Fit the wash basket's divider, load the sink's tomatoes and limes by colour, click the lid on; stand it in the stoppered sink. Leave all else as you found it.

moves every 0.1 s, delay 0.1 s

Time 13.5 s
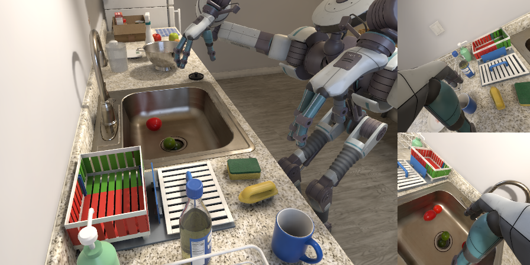C533 R498582510500600499414499448119t521486652i530630654m506630655e514579627 L565574375500600501585500552119t521514652i530370654m506370654e679583364

hold
R500498500 L500497500
R501492500e496503494 L501491500e491504500
R501484500e494503490 L501484501e485504500
R500479500e496497490 L500479501e484498501
R500474501e497490491 L500474500e485492502
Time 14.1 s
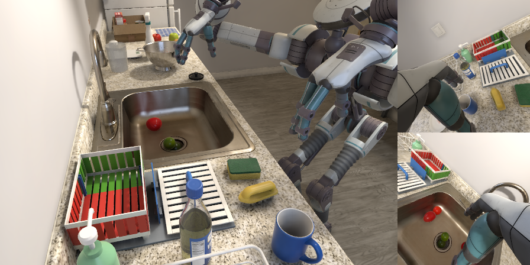C533 R498576510499600499414499448119t521486652i530630654m506630655e512579624 L565567375500600501585500552119t521514652i530370654m506370654e674583364

R501473501500500500500e498487492 L501474500500500500500e487489502
R501475500e499485494 L500475500e489488502
R500477500e500484495 L500477500e491486502
R499481500e500485496 L500480500e493487502
R500481500e500485497 L499481500e494487502
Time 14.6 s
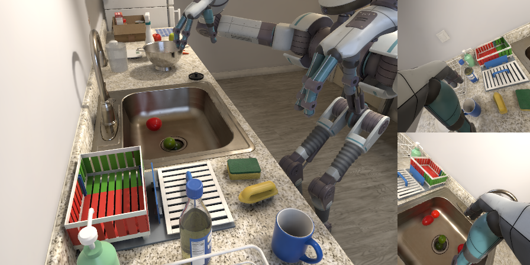C533 R498562511499600499414499448119t521486652i530630654m506630655e511571621 L565554375499600501585500552119t521514652i530370654m506370654e669576365

R500480500e500485496 L499480500e492486503
R500479500e500484497 L500479500e492486503
R499478500e501483497 L500478500e492486503
R500478500e501482496 L499479500e491486503
R500483499e501485497 L499482500e492488503
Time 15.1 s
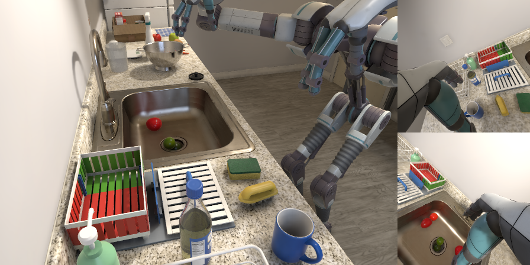C533 R498552511499600499414499448119t521486652i530630654m506630655e511564619 L565543375499600501585500552119t521514652i530370654m506370654e665570366

R499490499e501489499 L499489500e494494503
Re500497499 L499498499e492502503
R499501500
hold
hold
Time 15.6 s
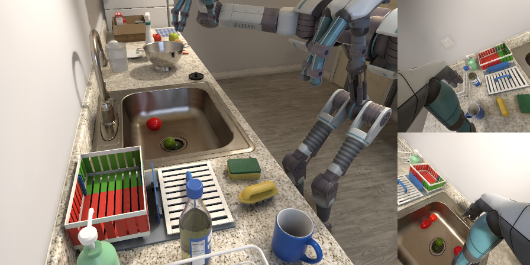C533 R498549510499600499414499448119t521486652i530630654m506630655e512560618 L565540375500600501585500552119t521514652i530370654m506370654e662569367

hold
hold
R500499500 Li499500500m500506500
Li496500500m500535495
Li494500499m501565470
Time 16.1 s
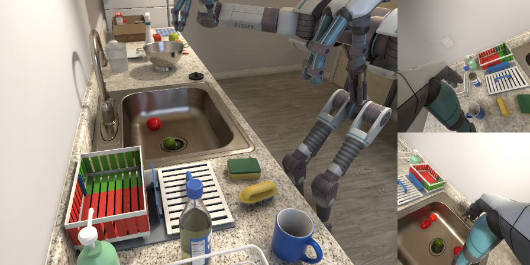C533 R498548511499600499414499448119t521486652i530630654m506630655e512560618 L565540375500600501585500552119t521514652i529370654m506373654e662569367

Li493500499m502564449
Lm503539446
Lm502514466
hold
Lm500501496
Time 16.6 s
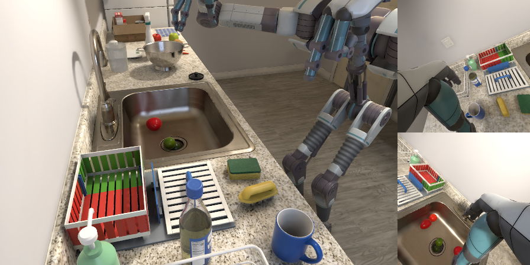C533 R498548511499600499414499448119t521486652i530630654m506630655e512560618 L565540375500600501585500552085t522514652i522370653m509446594e662569367

hold
hold
Ri498500500m500485500
Ri495500500m500452488
Ri493500499m502431459
Ri494500499m503442442
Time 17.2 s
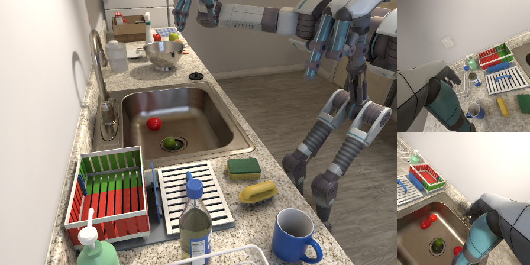C533 R498548511499600499414499448099t521486652i525629653m506583642e512560618 L565540375500600501585500552085t522514652i522370653m508446593e662568367

Rm503471452
hold
Rm500499493
Rm500500498
hold
B502502499
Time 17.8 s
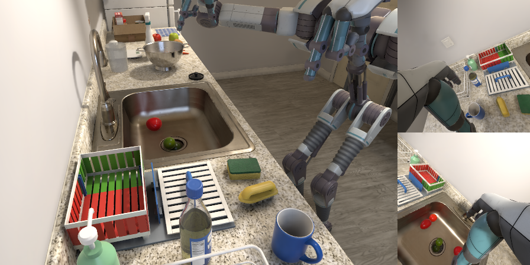C533 R498548511499600499414499448085t521486652i522629653m509554593e512560618 L565540375500600501585500552085t522514652i522370653m508446593e662568367

B508507496
B515514492
B522521489
B528526487
B532530484
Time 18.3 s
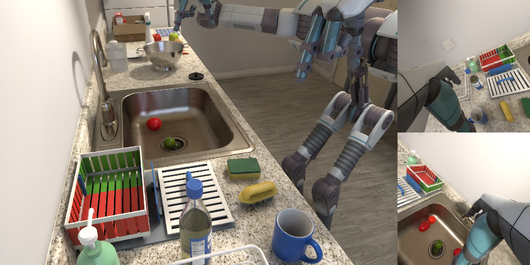C533 R494548505499600499413499451086t521486652i522629653m509554593e511560612 L557539367500600500587500549085t522514652i522370653m508446593e653568356

B535533482
B537534481
B537533482
B535532482
B532530484
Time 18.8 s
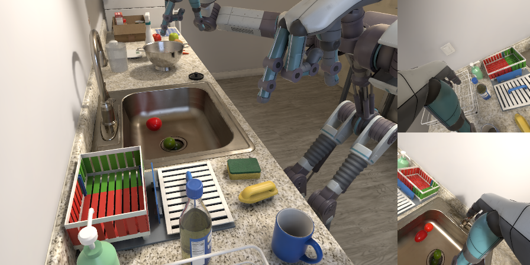C533 R484548491499600499410499457085t521486652i522629653m509554593e508560597 L537540349500600501590500543085t522514652i522370653m508446593e633568332

B528526486
B523521489
B516516491
B509509495
hold
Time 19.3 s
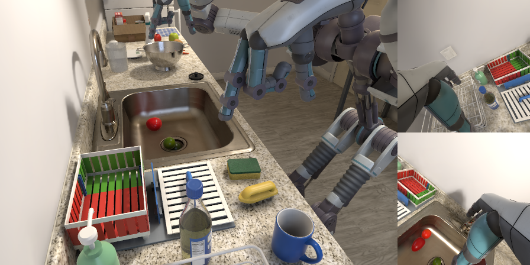C533 R477548483499600500408499461085t521486652i522629653m509554593e507560588 L525540339500600501592499540085t522514652i522370653m508446593e620568319

hold
hold
hold
hold
hold
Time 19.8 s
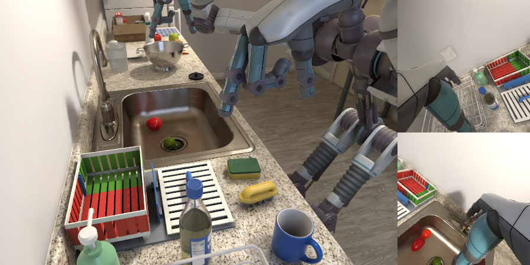C533 R478548484499600499408499461085t521486652i522629653m509554593e507560589 L526539340500600501592500540085t522514652i522370653m508446593e621568319

hold
hold
hold
hold
hold
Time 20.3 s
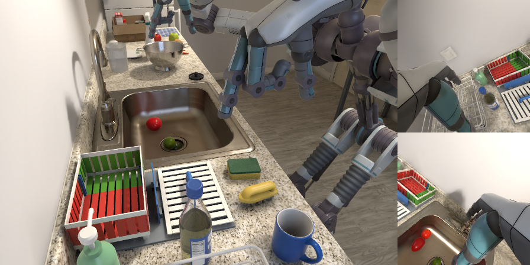C533 R478548484499600499408499461085t521486652i522629653m509554593e506560588 L526540340500600501592500540085t522514652i522370653m508446593e621568319

hold
hold
R501503496500501500500t500501500i499492502e500497500 Lt500499500i500508502
R503508490500502500500t500505501i499489502e499495498 Lt500495501i500512502
R506515481500504500500t500508501e498489495 Lt500492501i500514501
R508523473500506500500t500509501e496487490 Lt500490501i500512500
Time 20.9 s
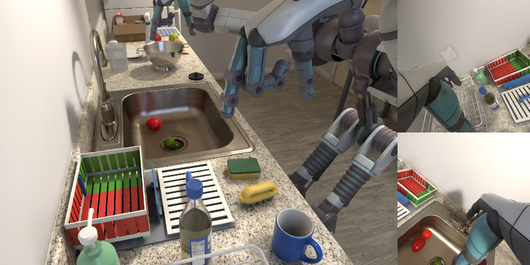C533 R478550482499600499408499462080t521488652i521623654m509554593e506558588 L526540340500600501592500540080t522512652i522377654m508446593e621568319

R510528466500508500500t500507500e492488481 Lt500490500i500511500
R512532462500509500500t500507501i501493501m500500498e490487476 Lt500489500i500510500
R512534461500509500500t499501500i501500500m500500499e490484474 Lt500489500i500511500
R512533461500509500500i500501500e489486471 Lt500489500i500511500
R512533461500509500500t500499500m500500501e488487466 Lt500489500i500511500
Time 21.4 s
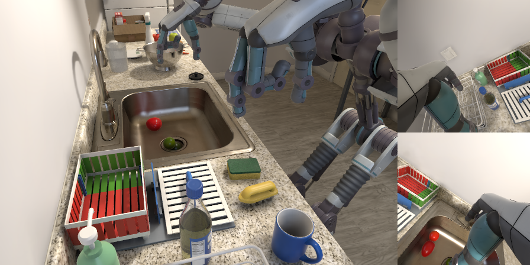C533 R484567462500600500403500478066t521499653i522616655m509554592e501550574 L525540340500600501592500540053t522494653i522397654m508446593e621568319

R512532462500509500500e488488463 Lt499489500i500511500
R511530465500508500500e492484465 Lt500489500i501511500
R510525470499507500500e494486469 Lt500489500i501511500e502498499
R507518479499505500500e496493476 Lt500490500i501511500
R505512488500503500500e496502485 Lt500490500i501511500
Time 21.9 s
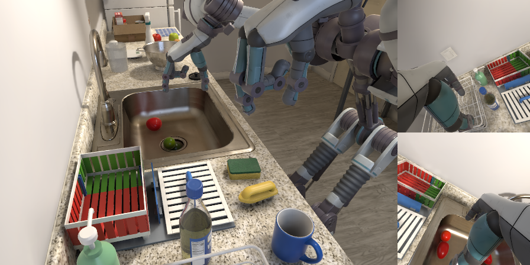C533 R490583444500600500400500493068t521498653i521618655m509554593e496544557 L525540340500600501592500540028t522478653i523414654m508446593e621568319

R501502495 Lt500490500i501505500
R500502499 Lt500490500i500504500
Lt500490500i500503500
Lt500498499i500504499
Lt501487496i502516495m500500497
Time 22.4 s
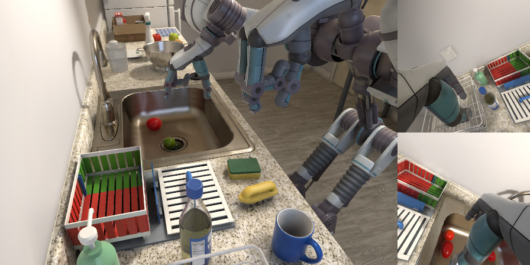C533 R490585442500600500400500495068t521498653i521618655m509554593e496544555 L525540340500600501592500540010t521465653i523423655m508446593e621568319

Lt500499500i500500501m500500499
L498500502t500499501m500500501
L495499506t499502502m500500502e497495501
L491499510499501501500t500493499i501507498m500500499e500490500
L488498513498502501500t500499500i500499500m500501500e502487499
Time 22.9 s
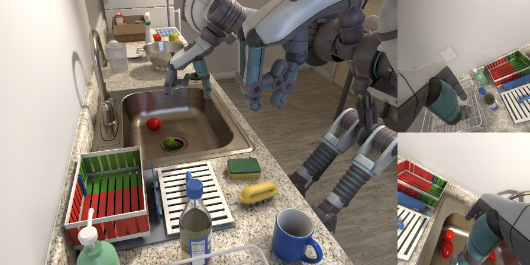C533 R490585441500600500400500495068t521498653i521618655m509554593e496544555 L524539341500600501592500540005t521461653i524425655m508446593e621566319

L486499516498502502500m500500501e503483499
L484500517m500500501e504481499
L484502518499501502500e504477500
L485504518e505477500
L486504516e508477499
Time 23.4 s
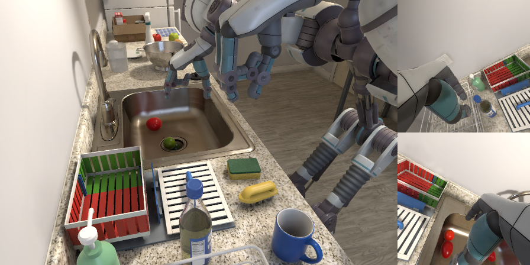C533 R490585442500600500400500495068t521498653i521618655m509554593e496544555 L516540350498600497593503537004t521460653i524424655m508446593e622555319

Re500502501 L487507514500501502500e509477500
L489507511500500502500e511478500
L492508509e510482500
L493508507502499501500e510484500
L494508504e509487500
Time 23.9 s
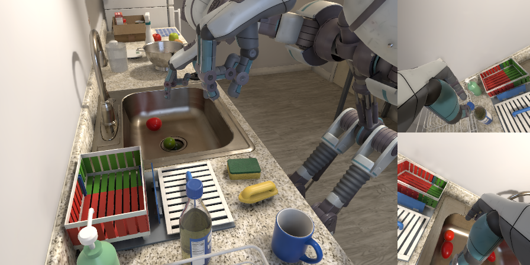C533 R490585442500600500400500495068t521498653i521618655m509554593e496544555 L510544357496600497593504537004t521460653i524424655m508446593e626544319

L496504503e507490500
L498504502501500501500e504496500
Le502499500
hold
hold
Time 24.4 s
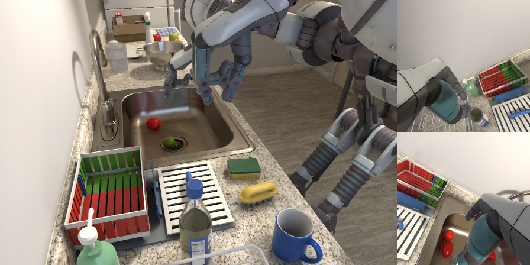C533 R490585442500600500400500495068t521498653i521618655m509554593e496544555 L508546358495600499592505538004t521460653i524424655m508446593e628541319

hold
L497505502
L493512505499501502500
L487523509498502504500
L481531512498502506500
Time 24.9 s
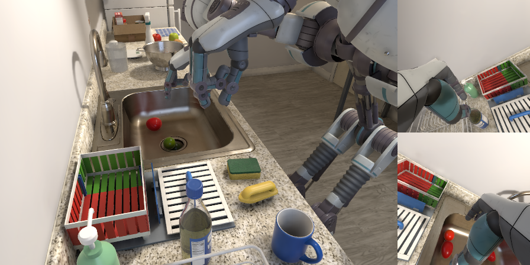C533 R490585442500600500400500495068t521498653i521618655m509554593e496544555 L505551360492600498593508537004t521460653i524424655m508446593e627543319

L476538516498503508500e497515498
L474542518497504509500
L474544519497504509500
L474545519497503509500
L473544518497503510500
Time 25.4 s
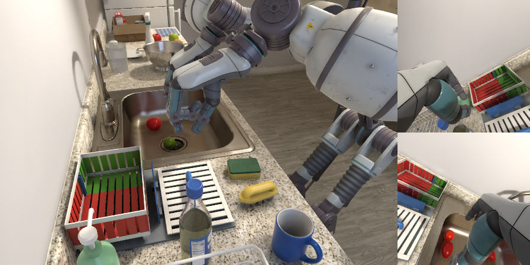C533 R490585442500600500400500495068t521498653i521618655m509554593e496544555 L493571368479598494593522531004t521460653i524424655m508446593e624551319

L473545518497504510500e488524502
L473545518498504510500e486523504
L474544519497504509500e485525504
L476540517497503509500e485526505
L478536515498503508500
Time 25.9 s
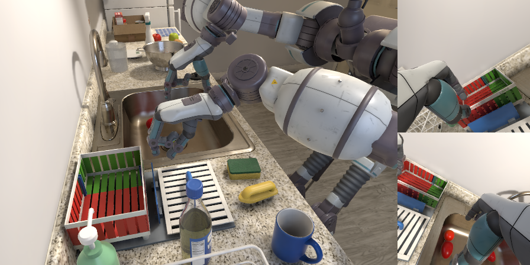C533 R490585442500600500400500495068t521498653i521618655m509554593e496544555 L477596378462592490589539523004t521460653i524424655m508446593e614567321

L484525511499502506500
L491517506499501503500
L496507502499501502500
hold
hold
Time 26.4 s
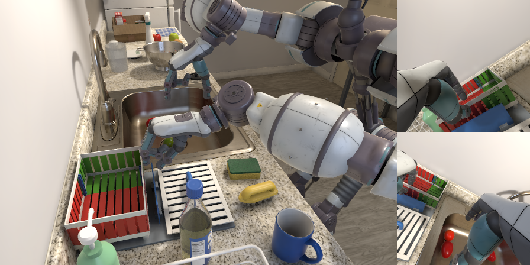C533 R490585442500600500400500495068t521498653i521618655m509554593e496544555 L472604382456589490587545520004t521460653i524424655m508446593e611573323

hold
L500505500
L500510500
L500518500
L500523500500499500500e500509501
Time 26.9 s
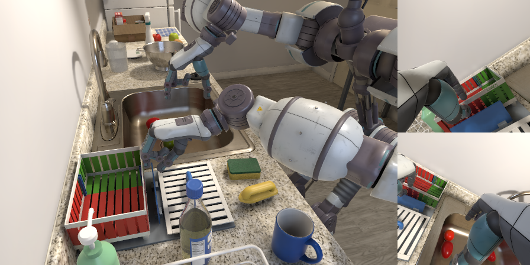C533 R490585442500600500400500495068t521498653i521618655m509554593e496544555 L472607382456589490587545520004t521460653i524424655m508446593e611574323

L500523500e500509501
L499520500e500509501
L500517500e500507501
L500514500
L501511500
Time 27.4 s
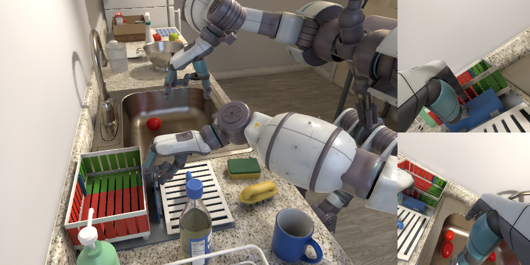C533 R490585442500600500400500495068t521498653i521618655m509554593e496544555 L472618382456589489587545521004t521460653i524424655m508446593e611579323

L500509500
L500505500
hold
hold
Lt500499500i500502500
Lt500496500i500506500
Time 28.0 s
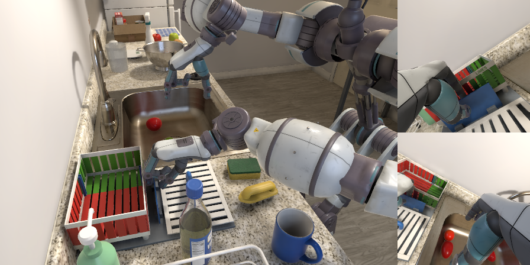C533 R490585442500600500400500495068t521498653i521618655m509554593e496544555 L472621382456589489587545521004t521460653i524424655m508446593e612581323

hold
Lt500496500i501506500
Lt500496500i501506500
Li501506500
Lt500496500
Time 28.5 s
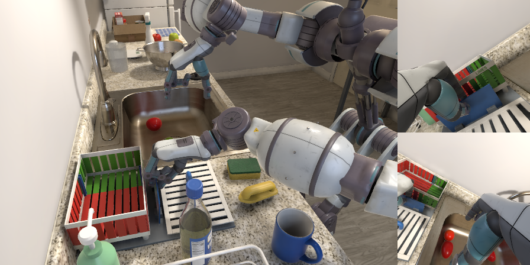C533 R490585442500600500400500495068t521498653i521618655m509554593e496544555 L472621382456589489587545521000t521455653i525432656m508446593e612581323

Lt500496498i501508497m500500499
Lt502485494i503517493m500500496
Lt503475490i505527488
Lt503472489i505527487m500500496
Lm500500496
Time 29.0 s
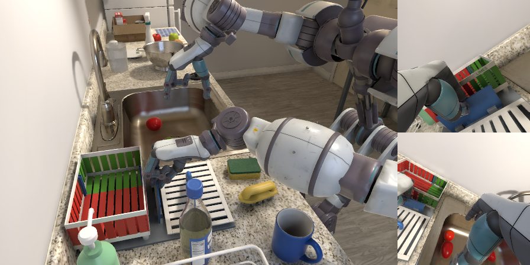C533 R490585442500600500400500495068t521498653i521618655m509554593e496544555 L471621381457590490587545521000t522453652i525436655m508446589e611581323

L501500500500500501500m500500496
Lt503475490m500500496
L500499500m500500496
hold
Lm500500496
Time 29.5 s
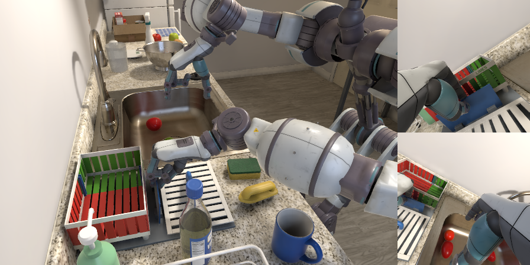C533 R490585442500600500400500495068t521498653i521618655m509554593e496544555 L472621381456589489587545521000t522452652i525435655m509445583e612581323

hold
L500498500
Lm500499498
hold
hold
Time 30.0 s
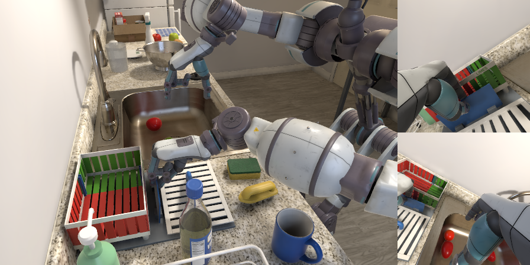C533 R490585442500600500400500495068t521498653i521618655m509554593e496544555 L472620381456589489587545521000t522452652i525435655m509445580e612581323

hold
L499496500
L500491500
L500486501500500498500
L500484500501500495500
L500480500502500491500e491477501
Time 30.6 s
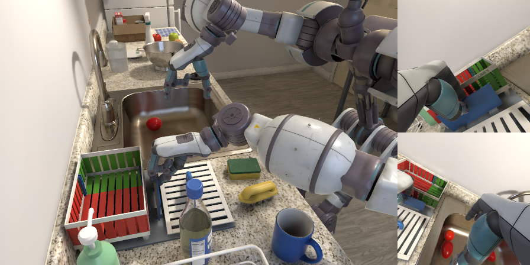C533 R490585442500600500400500495068t521498653i521618655m509554593e496544555 L472616382458590490588543522000t521452652i526435655m509444579e610578323

L501479500503501487500e489471502
L500473500503502484500
L500470500503504484500
L500468500502509487500t505475490
L498469500500514490500
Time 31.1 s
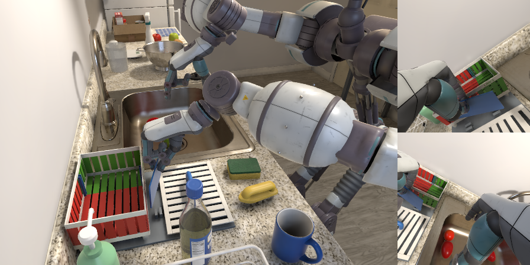C533 R490585442500600500400500495068t521498653i521618655m509554593e496544555 L473603382481598496596519519000t521452652i526436655m509444579e605563325

L497472499499517494500
L496476499499518497500e499486501
L493480499499518498500
L490483500499518499500
L487487501499518499500
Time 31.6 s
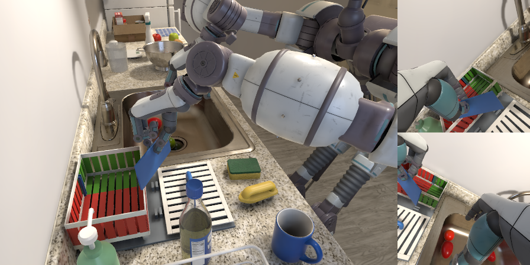C533 R490585442500600500400500495068t521498653i521618655m509554593e496544555 L471590382489599498598511487000t521452652i526436655m509444579e602557326

L484491501499519498500t506475490i504525489
L481495502499519498500
L478498503499518499500
L477500504498518499500
L476501504498518498500e471501519
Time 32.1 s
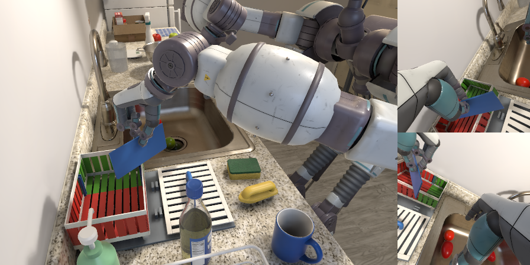C533 R490585442500600500400500495068t521498653i521618655m509554593e496544555 L461586383491600500588508454000t521453652i526436655m509444579e590559333

L476502504498518498500e468501522
L476501504498518499500e467501524
L476501504498518499500t507474489e466499527
L476500504498517499500
L478500504498516499500
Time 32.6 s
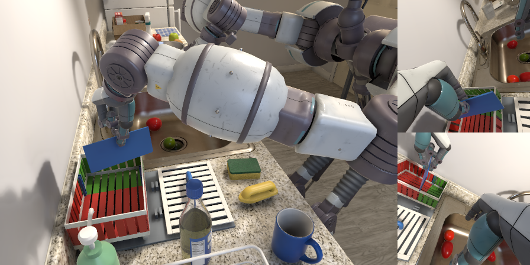C533 R490585442500600500400500495068t521498653i521618655m509554593e496544555 L448587385494600500568504426000t521453652i526436655m509444579e572559347

L481501504498514499500
L487501503499510499500
L492501502499506499500
hold
hold
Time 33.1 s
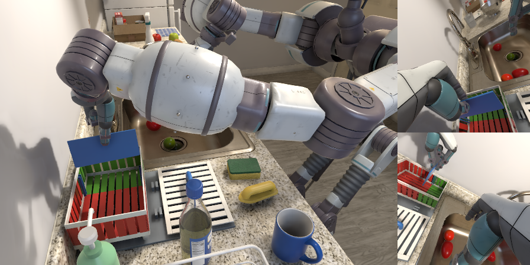C533 R490585442500600500400500495068t521498653i521618655m509554593e496544555 L441588387495600499552502415000t521453652i526436655m509444579e561557358

hold
hold
L500500500500501500500
hold
L500500501499500500500
